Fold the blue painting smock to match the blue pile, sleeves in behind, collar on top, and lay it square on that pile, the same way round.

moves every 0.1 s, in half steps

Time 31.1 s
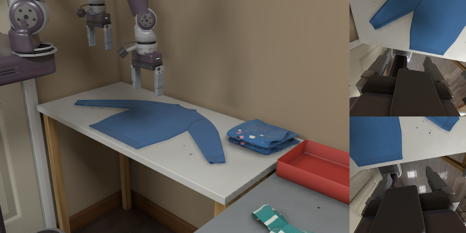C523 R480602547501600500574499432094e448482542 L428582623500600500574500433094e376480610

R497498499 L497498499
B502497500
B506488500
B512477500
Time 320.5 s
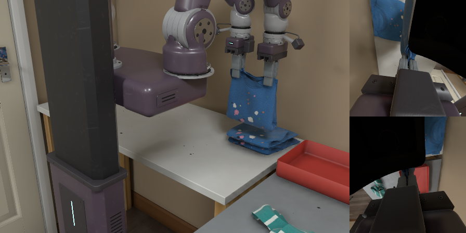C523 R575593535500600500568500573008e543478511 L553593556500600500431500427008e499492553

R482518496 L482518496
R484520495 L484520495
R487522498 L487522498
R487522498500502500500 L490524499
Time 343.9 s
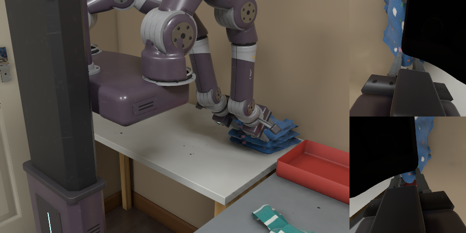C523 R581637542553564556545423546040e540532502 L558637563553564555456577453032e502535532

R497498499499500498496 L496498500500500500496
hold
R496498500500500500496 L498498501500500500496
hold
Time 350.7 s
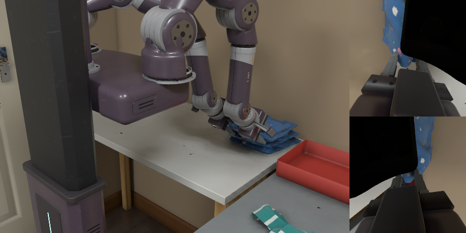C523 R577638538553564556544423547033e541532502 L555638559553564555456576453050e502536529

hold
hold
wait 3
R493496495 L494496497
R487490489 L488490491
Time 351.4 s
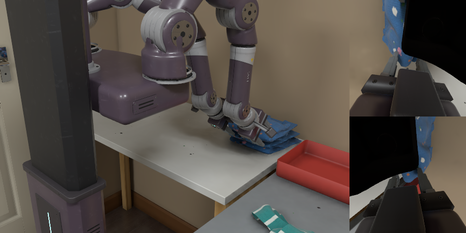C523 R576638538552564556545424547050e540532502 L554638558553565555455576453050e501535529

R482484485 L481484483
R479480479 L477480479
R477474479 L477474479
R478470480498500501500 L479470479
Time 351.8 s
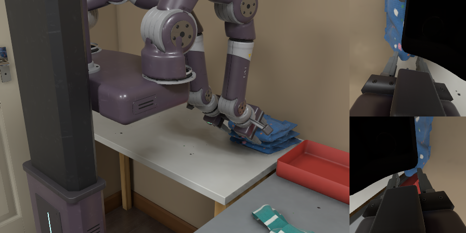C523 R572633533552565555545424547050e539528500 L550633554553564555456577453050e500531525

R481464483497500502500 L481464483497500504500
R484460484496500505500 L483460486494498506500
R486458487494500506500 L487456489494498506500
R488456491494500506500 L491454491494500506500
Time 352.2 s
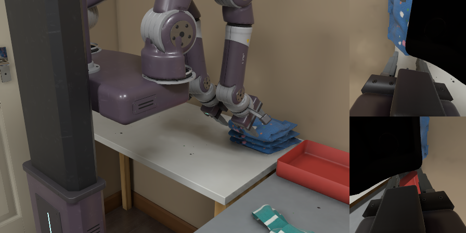C523 R569625530550569553547427550050e537518498 L547625551550568553453573450050e498521524

R492456493494500506500 L492456493494500506500
R494458497494500506500 L493458495494500506500
R494464497494500506500 L495462496496500505500
R496468497496500505500 L496466497496500505500
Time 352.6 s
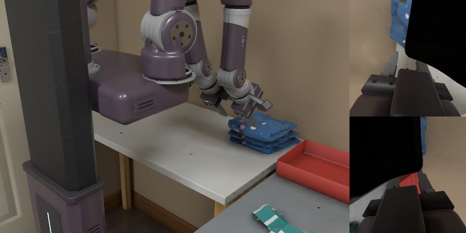C523 R568616529547573550550431553050e534507496 L546616550548572550450569448050e495510525

R497472499497500502500 L497472499496500505500
R497480499497500502500 L496480500
R498486501 L496488500498500501500
hold
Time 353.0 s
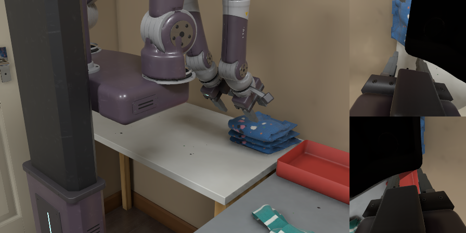C523 R568613529546574548551433554050e532502495 L546613549546574548449567446050e493506525

hold
L498498501
hold
R496498500
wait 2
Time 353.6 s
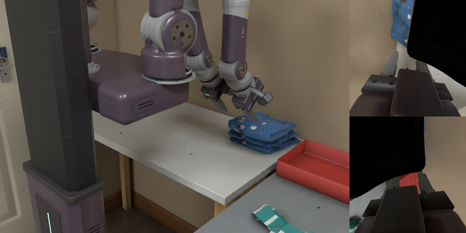C523 R568613529546574549551433554050e531502495 L546613550546574548449567446050e493505526

hold
hold
hold
hold
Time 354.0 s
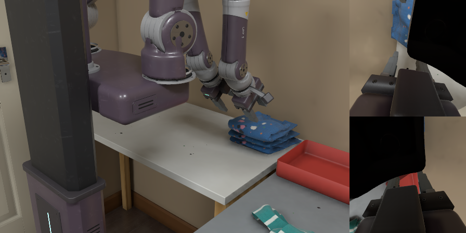C523 R568613529546574549551433554050e532502495 L546613550546574548449567446050e493505526

hold
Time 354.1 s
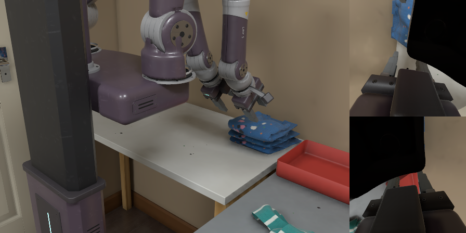C523 R568613529546574549551433554050e532502495 L546613550546574548449567446050e493505526

hold
hold
hold
hold
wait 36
done
